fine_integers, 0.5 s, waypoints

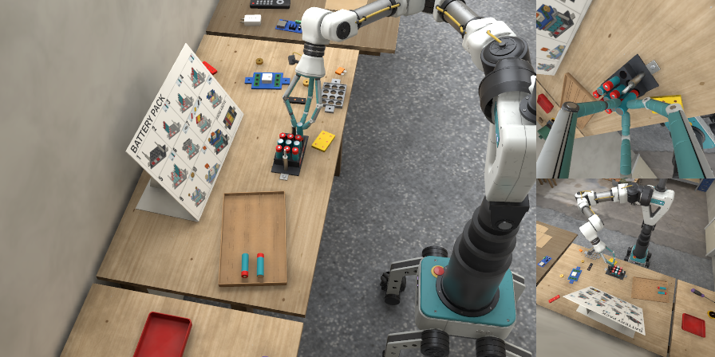R 559 -206 891, 11 53 -84, -93 -25 -28, 13, tips 0 -16 199, 8 4 198, -12 8 199. Base. Camera 380 973 2176, 15 -60 -79, -98 -17 -6
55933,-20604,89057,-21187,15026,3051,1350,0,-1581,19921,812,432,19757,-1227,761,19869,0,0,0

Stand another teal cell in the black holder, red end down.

55912,-20615,88321,-21255,14941,3089,0,0,-927,19752,742,414,19750,-629,-139,19565,-18,6,1
